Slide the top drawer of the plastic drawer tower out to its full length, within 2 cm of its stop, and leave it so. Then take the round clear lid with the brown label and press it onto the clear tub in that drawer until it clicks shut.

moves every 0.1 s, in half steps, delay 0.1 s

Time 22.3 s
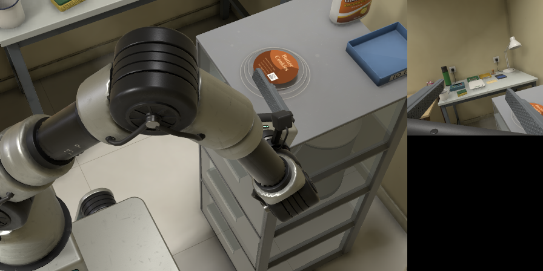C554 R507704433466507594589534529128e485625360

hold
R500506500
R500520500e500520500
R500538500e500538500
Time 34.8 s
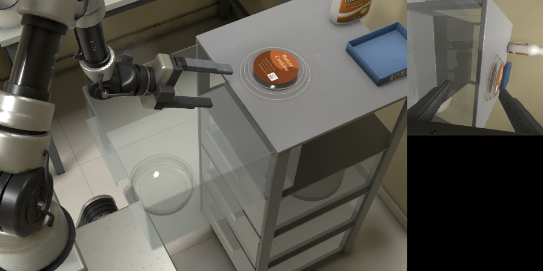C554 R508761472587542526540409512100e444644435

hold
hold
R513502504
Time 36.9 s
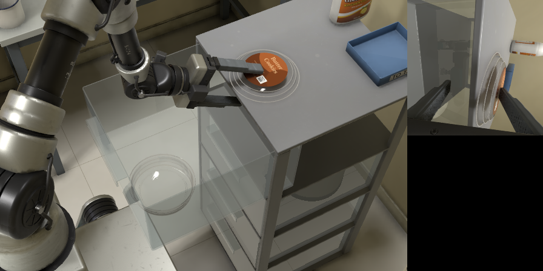C554 R525766477587541526540409512101e453652437

R448502485
R449502483
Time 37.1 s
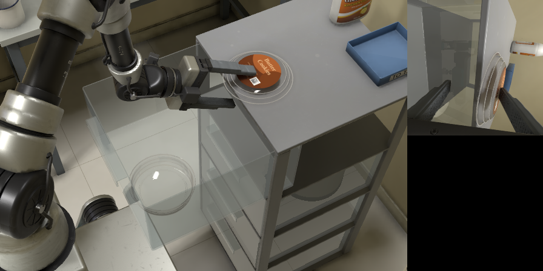C554 R520766476587542526540409512101e452651437

R451502484
R456502486
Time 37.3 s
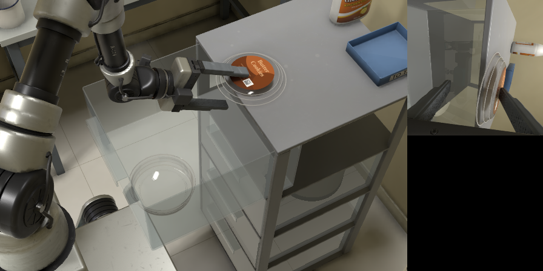C554 R516766474587542526540409512101e450651438

R466502489
R479502493
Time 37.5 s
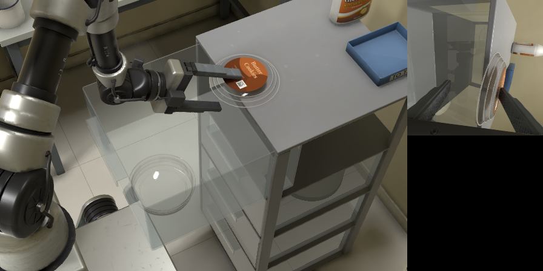C554 R512766473587542526540409512101e448650438

R490500497
R504490501501500496500
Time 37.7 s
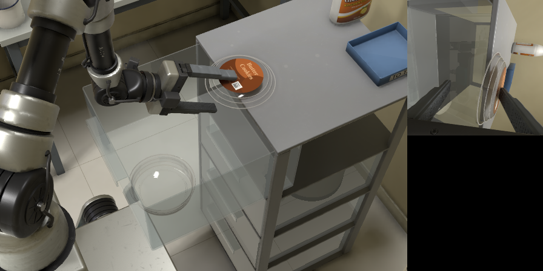C554 R510766472587542526540409512101e447650438

R513478504502500492500
R521466507504500489500
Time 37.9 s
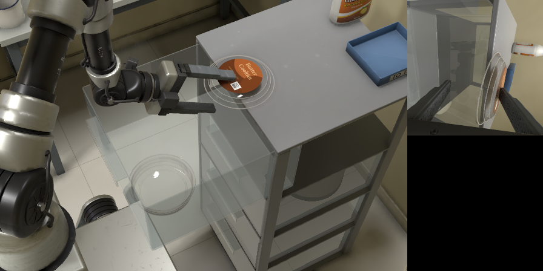C554 R510766472587542526540409512100e447650438

R521462507504500487500
R515472505
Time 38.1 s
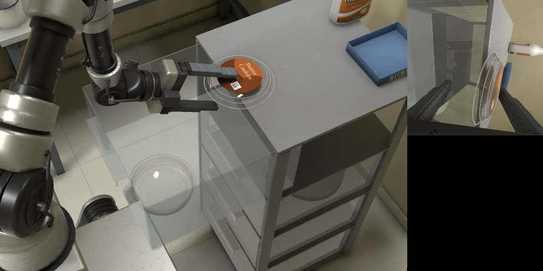C554 R511764473588539527537408511100e447650438

R508486502502500494500
hold
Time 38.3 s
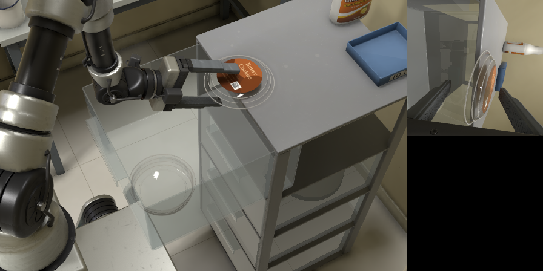C554 R513761473590535527534407510100e447649438

R500500500501500498460
R500500500500500500460
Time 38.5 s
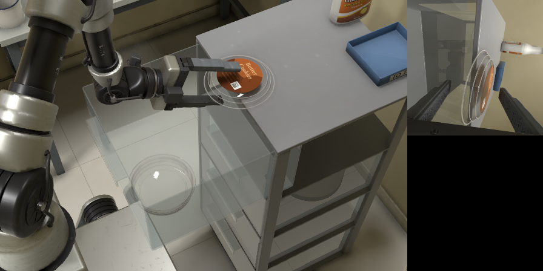C554 R513760473590535527533406510100e447649438

R500500500500500500465
hold
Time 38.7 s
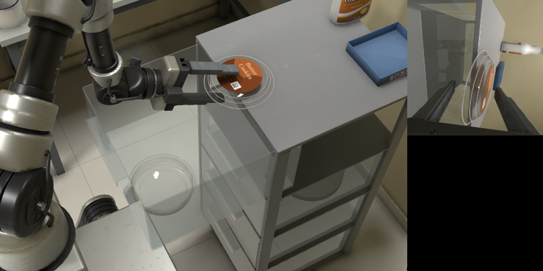C554 R513760473590534527533406510071e446649438

hold
hold
R500494500500500500497
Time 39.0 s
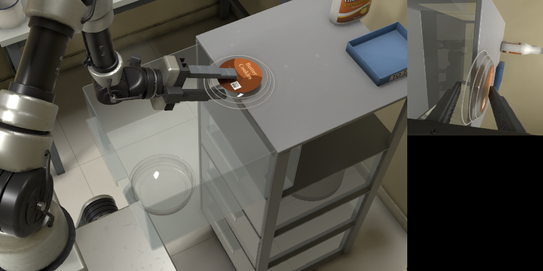C554 R513760473590534527533406510058e447649438

R499486502500500500493
R497476501500500500493
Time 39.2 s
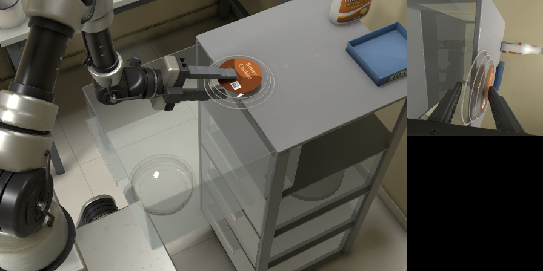C554 R513760473590534527533406510055e446649438

R496468501500500500493
R498460499500500500493
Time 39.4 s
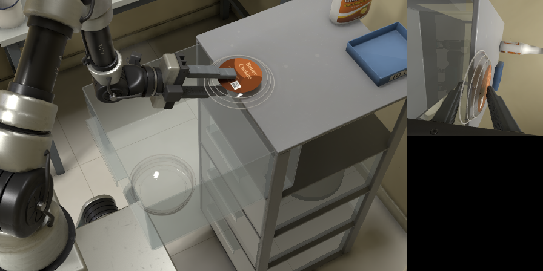C554 R513758474590534527533406510048e446648437

R500458500500500500493
R506458500500500500493
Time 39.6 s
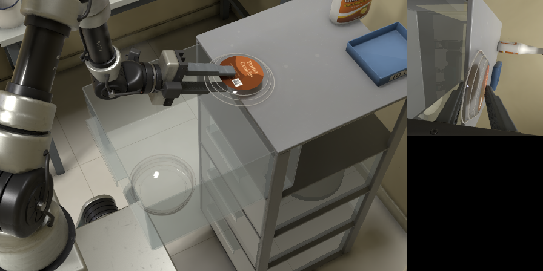C554 R513755474590534527533406510041e445645435

R511462504500500500493
R515462505500500500493
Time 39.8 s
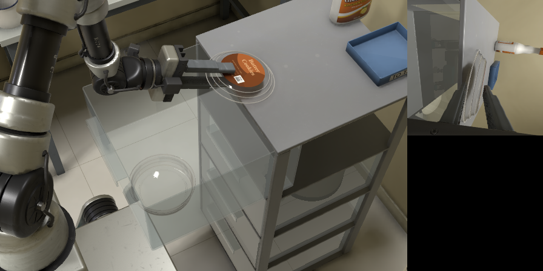C554 R513752474590534527533406510034e445642433

R517462506500500500493
R519462506500500500493
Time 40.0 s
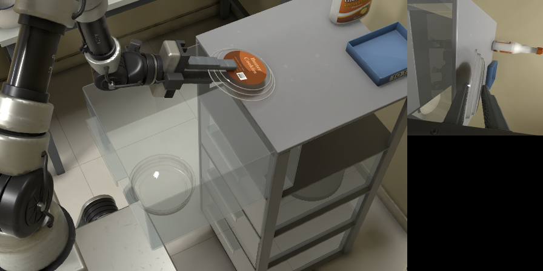C554 R514749474590534527533406510027e445639431

R519462506500500500496
R521464507
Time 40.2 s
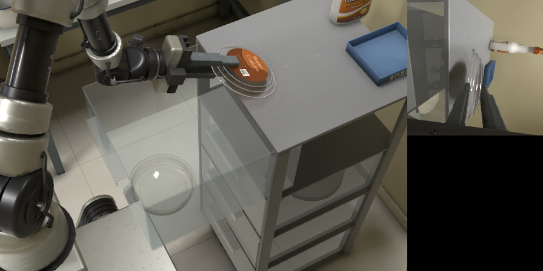C554 R516745474590535527533406510021e445637429

R523464506500500500497
R525466506
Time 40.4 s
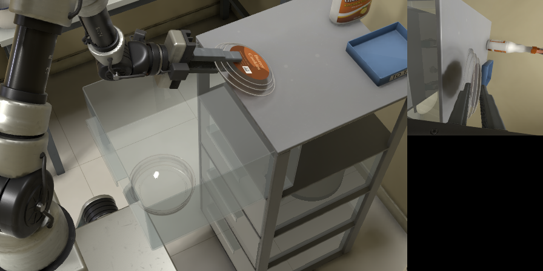C554 R517742475590535527533406510019e445635427

R527466507
R521472507
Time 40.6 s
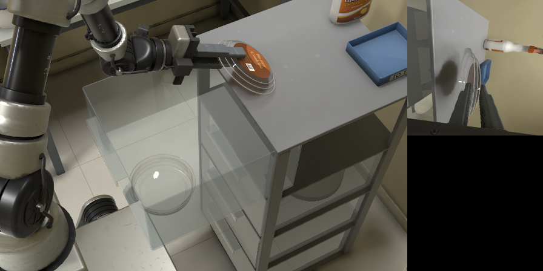C554 R520739475590535527533406510017e445633425

R517478506
hold
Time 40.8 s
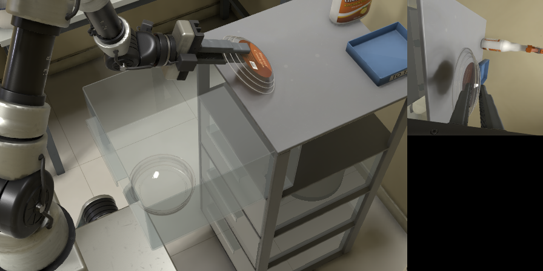C554 R522737476590535527533406510016e445632423

R504494501
hold
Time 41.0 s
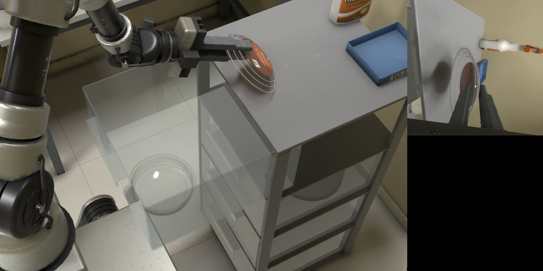C554 R523735476590535527533406510016e445631422

R500498500500500500493
hold
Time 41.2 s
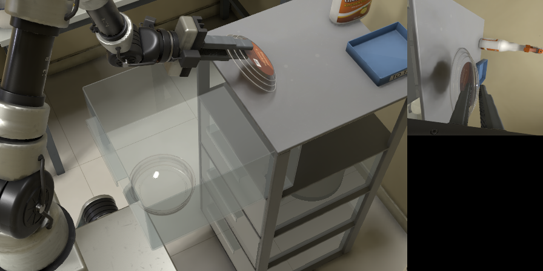C554 R523735477590535527533406510016e445631422

hold
R500500500500500500495
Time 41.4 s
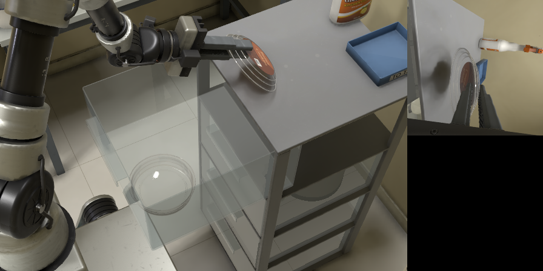C554 R523735477590535527533406510013e445631422

hold
hold
R500500500500500500504
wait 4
R498488499
R492474498499502502500
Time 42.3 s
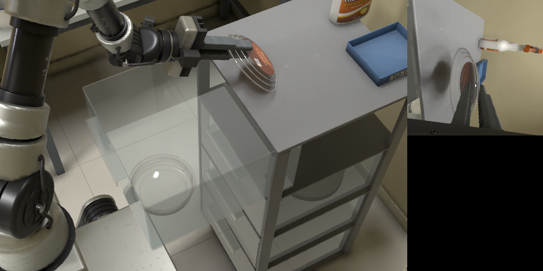C554 R523735476590535527533406510012e445631422

R485460493499508504500
R479454487500514506500
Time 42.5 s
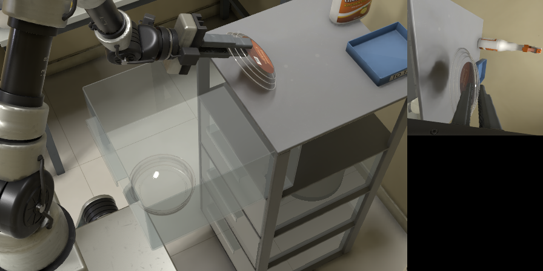C554 R522732476590535527534406510012e444630421

R474460483499522508500
R468470481499530508500
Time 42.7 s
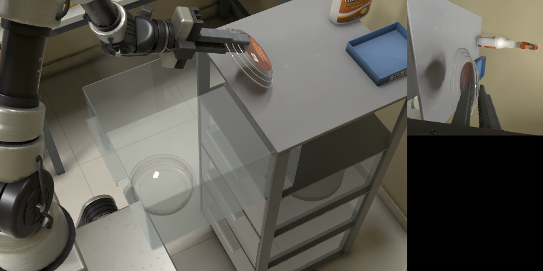C554 R520729475590537523536407509012e442627418

R463482477499540508500
R459492476499546508500
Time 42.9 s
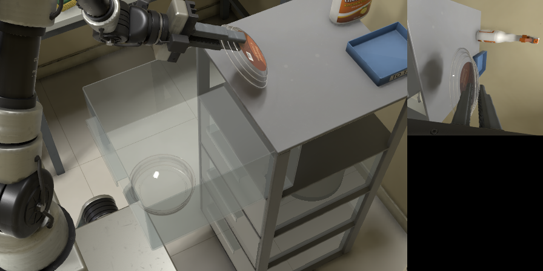C554 R518726473591539515539408505012e440625416

R456496475502548507500
R454500472502550507500
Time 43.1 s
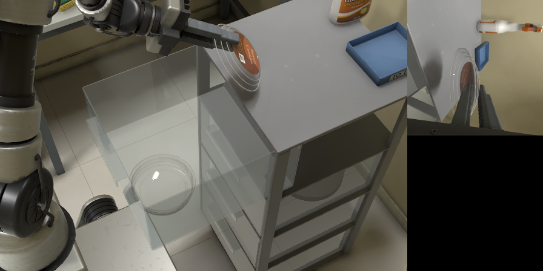C554 R515725471591541502541409500012e439625417

R452500474502550507500
R452500472499550508500
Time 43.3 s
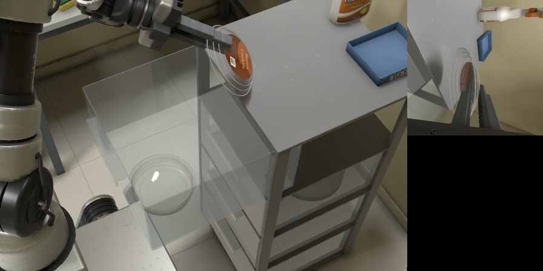C554 R511725469590543490542410493012e438627420

R452500474499548508500
R452498474499548508500
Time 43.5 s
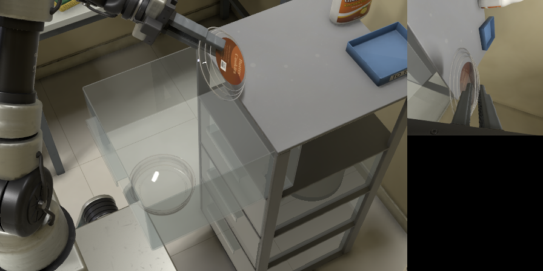C554 R507725467586545477543411487012e437629422

R452498472502548507500
R456498469502550507500
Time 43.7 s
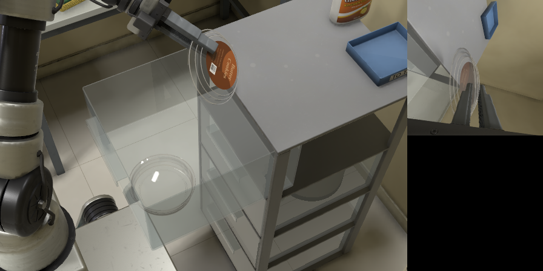C554 R503725465581547466543412481012e437631425

R457498465503550505500
R457498463504550506500
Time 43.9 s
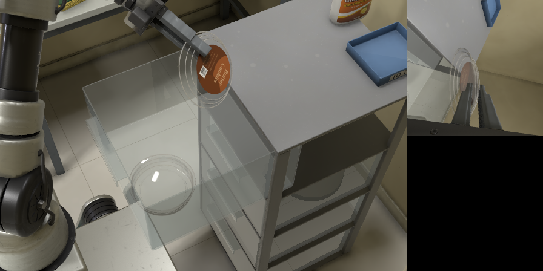C554 R499725462575549455541413474012e438633427

R459498459504548506500
R461498458504548506500
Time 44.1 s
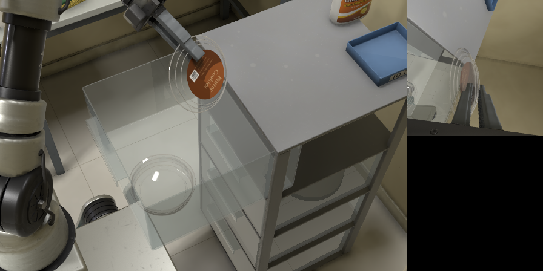C554 R495725459567551445538414467012e439635428

R462500456505548504500
R464500457505550504500
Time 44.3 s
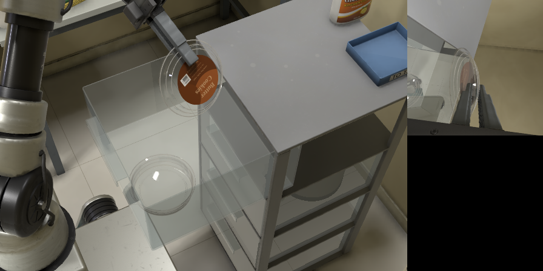C554 R492725455558553438535415461012e440636429

R462498456507550504500
R461498458507550504500
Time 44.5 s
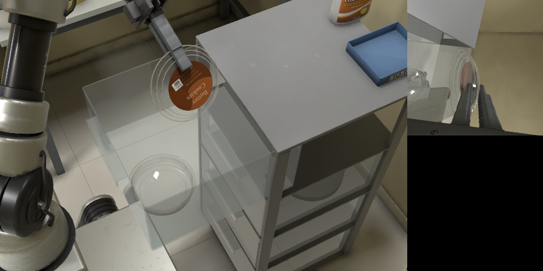C554 R489725452548554431529416455012e441636429

R461500458507548504500
R462504460505548504500
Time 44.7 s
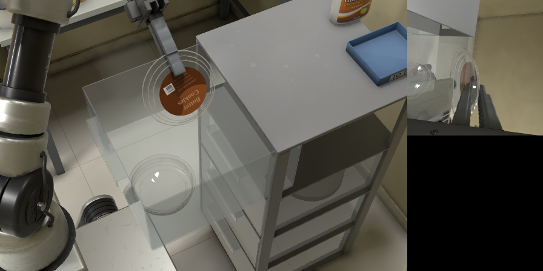C554 R485724448537556426524417449012e443636429

R464516463505544504500
R466530464503538503500
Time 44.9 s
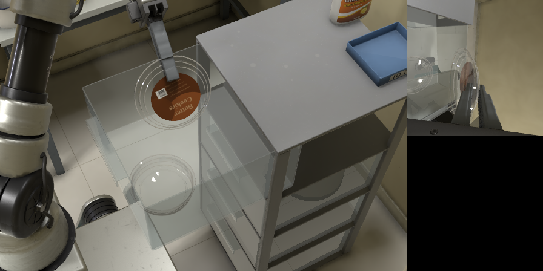C554 R482725445526558423517419445012e445636428

R468552464503530503500
R471572467504522501500
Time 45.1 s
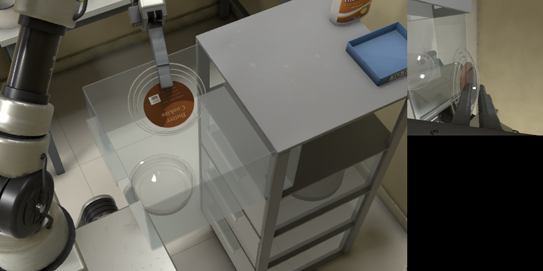C554 R479727442517559421512419442012e446637428

R476594471502516501500e510528520
R479612474e509540530
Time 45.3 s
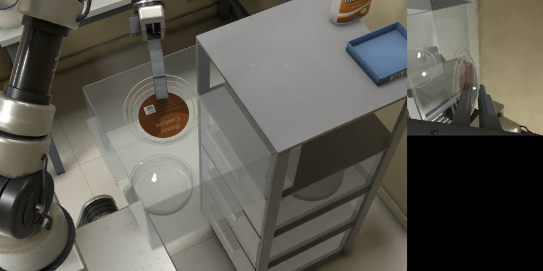C554 R477734439512560421508420441012e448638428

R483626475e522552535
R483630475e536558531
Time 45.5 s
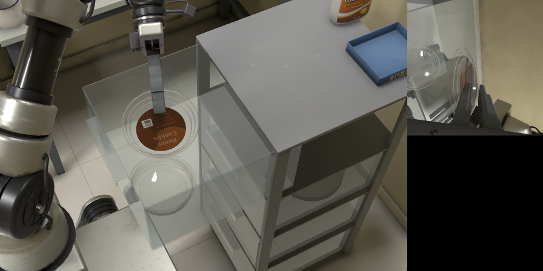C554 R475743437510559420507420441012e448641431

R486614479502500501500e543554523
R489590484e539546515
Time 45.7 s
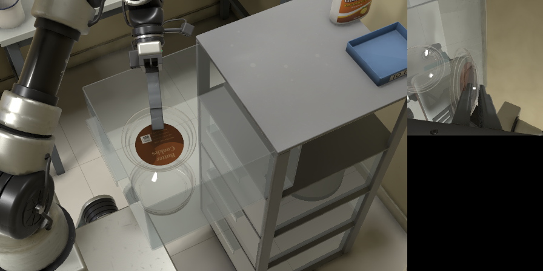C554 R474754435509559420507419441012e451646434

R492554491e528528505
hold
